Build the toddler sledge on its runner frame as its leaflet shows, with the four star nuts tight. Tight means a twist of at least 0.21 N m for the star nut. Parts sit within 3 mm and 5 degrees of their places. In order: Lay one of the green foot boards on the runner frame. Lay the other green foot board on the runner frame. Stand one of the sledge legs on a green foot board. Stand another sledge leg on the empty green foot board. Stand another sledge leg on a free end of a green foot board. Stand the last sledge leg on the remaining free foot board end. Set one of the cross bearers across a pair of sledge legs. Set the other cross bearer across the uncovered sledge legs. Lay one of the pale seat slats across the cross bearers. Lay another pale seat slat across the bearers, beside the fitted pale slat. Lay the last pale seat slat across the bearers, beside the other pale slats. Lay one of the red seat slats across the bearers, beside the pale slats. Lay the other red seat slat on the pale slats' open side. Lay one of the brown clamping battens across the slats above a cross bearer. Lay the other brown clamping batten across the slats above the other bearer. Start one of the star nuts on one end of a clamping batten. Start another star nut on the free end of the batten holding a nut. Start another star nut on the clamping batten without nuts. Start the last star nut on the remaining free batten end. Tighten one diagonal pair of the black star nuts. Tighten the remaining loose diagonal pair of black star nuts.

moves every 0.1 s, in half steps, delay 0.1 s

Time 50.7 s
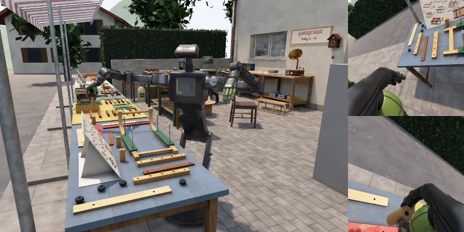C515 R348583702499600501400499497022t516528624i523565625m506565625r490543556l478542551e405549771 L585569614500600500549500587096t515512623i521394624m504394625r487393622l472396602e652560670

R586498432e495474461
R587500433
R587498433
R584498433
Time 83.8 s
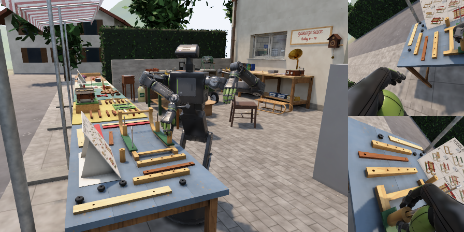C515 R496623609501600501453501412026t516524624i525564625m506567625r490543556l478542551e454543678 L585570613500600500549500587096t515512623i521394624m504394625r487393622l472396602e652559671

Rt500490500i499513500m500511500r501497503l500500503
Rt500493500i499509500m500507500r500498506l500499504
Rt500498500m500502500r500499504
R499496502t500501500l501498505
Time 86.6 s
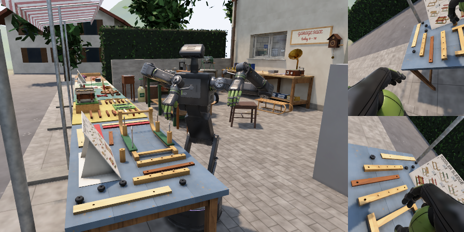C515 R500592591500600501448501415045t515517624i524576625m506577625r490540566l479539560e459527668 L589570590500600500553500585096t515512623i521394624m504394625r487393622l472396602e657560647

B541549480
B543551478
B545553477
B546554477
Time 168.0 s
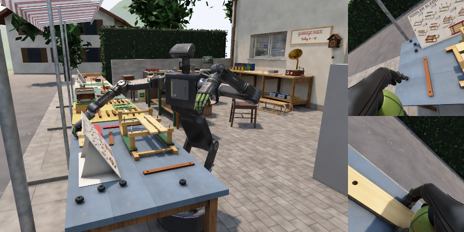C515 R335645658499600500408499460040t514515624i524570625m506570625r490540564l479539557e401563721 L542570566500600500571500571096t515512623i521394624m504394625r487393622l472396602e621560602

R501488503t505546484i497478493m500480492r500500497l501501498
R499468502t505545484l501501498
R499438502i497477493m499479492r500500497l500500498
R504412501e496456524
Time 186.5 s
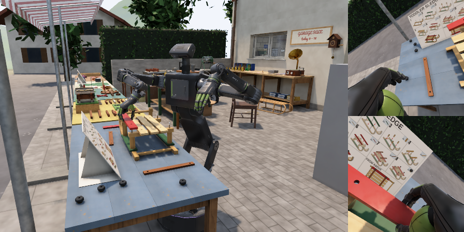C515 R429601616500600501407500464040t514520624i523574625m507574625r490543556l478542551e411538690 L542570565500600500571500571096t515512623i521394624m504394625r487393622l472396602e621561602

R501504503
hold
hold
hold
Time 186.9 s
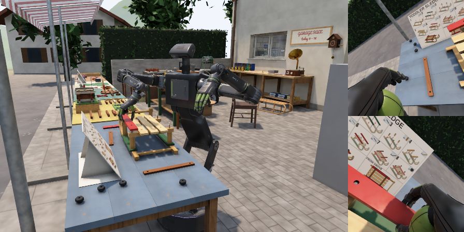C515 R429602616500600501407500464040t514520624i523574625m507574625r490543556l478542551e411538690 L542570565500600500571500571096t515512623i521394624m504394625r487393622l472396602e621561602

R501508503
R501518503
R499530502499500502500
R499536502
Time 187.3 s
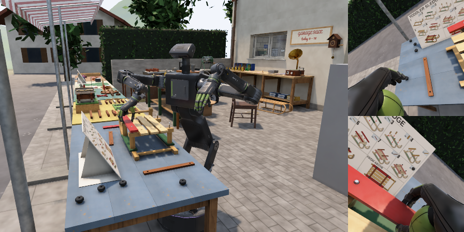C515 R429605616500600501407500464040t514520624i523574625m507574625r490543556l478542551e411540689 L542570565500600500571500571096t515512623i521394624m504394625r487393622l472396602e621561602

R499530504
R499518504
R499508504
hold
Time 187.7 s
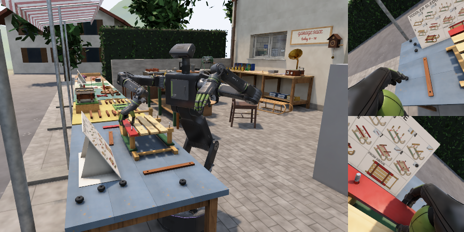C515 R429611616499600500407499464040t514520624i523574625m507574625r490543556l478542551e411544688 L542570565500600500571500571096t515512623i521394624m504394625r487393622l472396602e621561602

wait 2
Rt502523495i500489498m499488497
Rt500501500i500500501m500499500
Rt500498500i500502500m500502500
R501502503t500496500i499504500m500504500
Rt500492500i500507500m500507500r500499502l500499501
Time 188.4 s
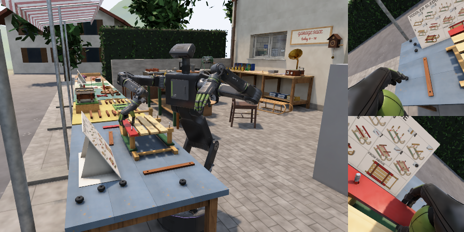C515 R429610616499600500407499464043t514517624i524576626m507576626r490543556l478542551e411544688 L542570565500600500571500571096t515512623i521394624m504394625r487393622l472396602e621561602

Rt501493500r500497503l501497503
Ri500501500m500501500r500498506l500499504
Rr500499504l500499503
R502492504l501499506
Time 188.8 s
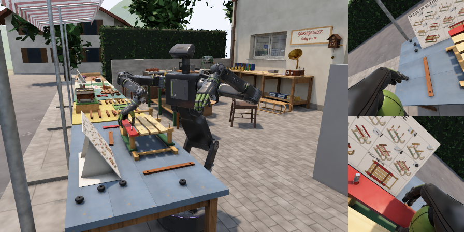C515 R428611616499600500407499464051t514515624i524582626m507582626r490540559l478540553e411544688 L541570565500600500571500571096t515512623i521394624m504394625r487393622l472396602e621561602

R504476505t501494500r500500502
R503452507500498500500t501494500r500500502e501468510
R501430513500496500500r500500502
R495430530500490500500t500500501r500500502
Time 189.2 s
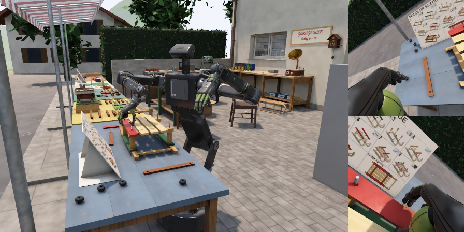C515 R429606617499600500407500463054t515511624i523580626m507580626r490540563l479539559e411541689 L541570565500600500571500571096t515512623i521394624m504394625r487393622l472396602e621561602

R488448554500480500500t500503501r500500502
R483472577498472499500t500504500r500500502
R480488592498466499500
R478498598500464500500e471508627
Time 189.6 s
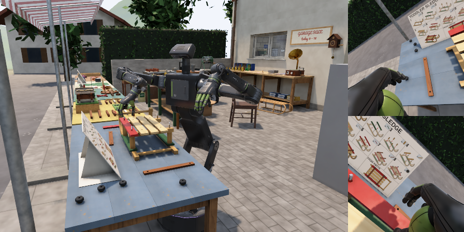C515 R427595627499600500413499451053t516512625i523580626m507580626r490540565l479539559e406536703 L542570565500600500571500571096t515512623i521394624m504394625r487393622l472396602e621560602

R481500598502462501500
R484498597501462498500
R481500598501464498500
R480500599500464500500
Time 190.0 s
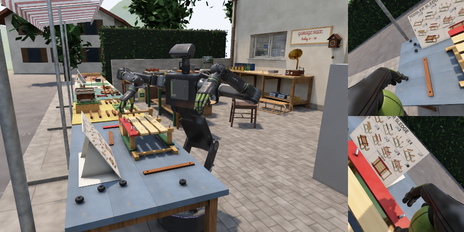C515 R423595647499600499430499429051t516514624i523580626m507580626r490540566l479539559e402539733 L541570565500600500571500571096t515512623i521394624m504394625r487393622l472396602e621561602

R480500599500462500500
R480498599500462500500
R480498597500462500500
R480498597500462500500
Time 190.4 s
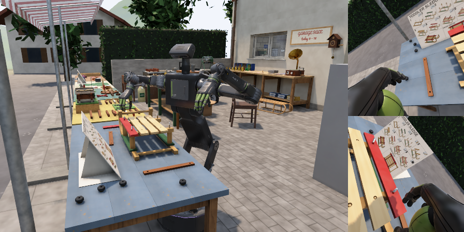C515 R418595668500600499452499412051t516514624i523580626m507580626r490540566l479539559e410550765 L541570566500600500571500571096t515512623i521394624m504394625r487393622l472396602e621560602

R480500597500462500500
R480500597500462500500e586554580
R481500598500462500500e580552560
R480502597502462501500e570544543
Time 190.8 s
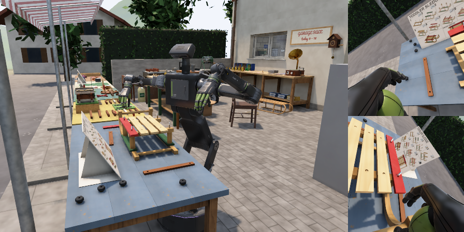C515 R414595689500600498478498403051t516514624i523580626m507580626r490540566l479539559e428562787 L542569566500600500571500571096t515512623i521394624m504394625r487393622l472396602e621560602

R480504597503462499500e557536530
R480510597503462499500
R480522597502462501500
R479538594502464501500
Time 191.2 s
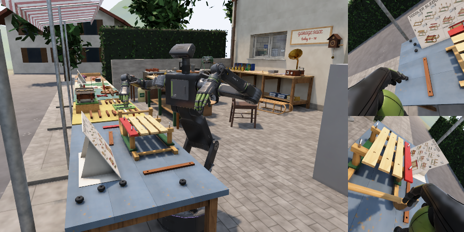C515 R410595710501600498505498400051t516514624i523580626m507580626r490540566l479539559e443570795 L542570566500600500571500571096t515512623i521394624m504394625r487393622l472396602e621560602

R480556585503466499500e529518510
R484574571503470499500e523516505
R486588553503478499500e518512505
R490596537504486501500e513512502
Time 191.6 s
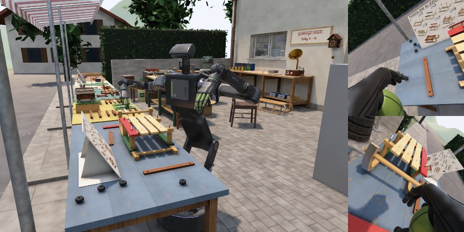C515 R406607728501600498529497404051t516514624i523580626m507580626r490540566l479539559e450574798 L542569566500600500571500571096t515512623i521394624m504394625r487393622l472396602e621560602

R496596521502492501500
R499580509502496501500
R499556502502498501500
R498532499
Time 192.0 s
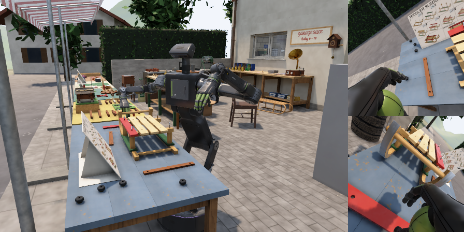C515 R405627734502600499536498407051t516514624i523580626m507580626r490540566l479539559e452577798 L542569566500600500571500571096t515512623i521394624m504394625r487393622l472396602e621561602

hold
R500500500
hold
hold
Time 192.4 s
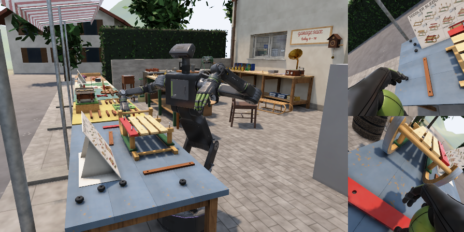C515 R405631734501600499537499407051t516514624i523580626m507580626r490540566l479539559e452577798 L542569566500600500571500571096t515512623i521394624m504394625r487393622l472396602e621561602

hold
hold
R501498496
hold
R499500497
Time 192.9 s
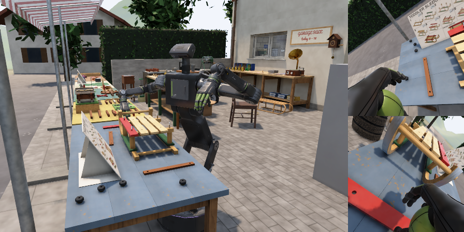C515 R405631734501600499537499407051t516514624i523580626m507580626r490540566l479539559e452577798 L542569566500600500571500571096t515512623i521394624m504394625r487393622l472396602e621561602

hold
hold
R498512499t499498500i500502500m500502500
R497528501
R497544501e501516496
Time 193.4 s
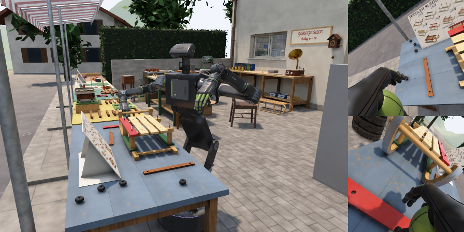C515 R405632733501600499537499407052t515513624i523580626m507580626r490540566l479539559e452577797 L542569566500600500571500571096t515512623i521394624m504394625r487393622l472396602e621560602

R497552501
R498546499
R500530500
R500514500
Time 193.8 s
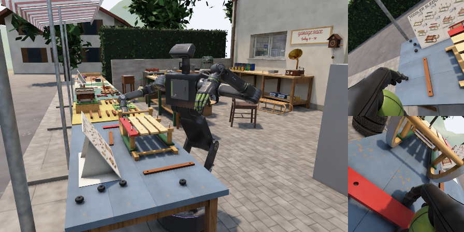C515 R404642734501600499537499407055t515512624i523582626m507582626r490540566l479539559e451579796 L542569566500600500571500571096t515512623i521394624m504394625r487393622l472396602e621560602

hold
hold
hold
Rt500506500i500495500m499495500
hold
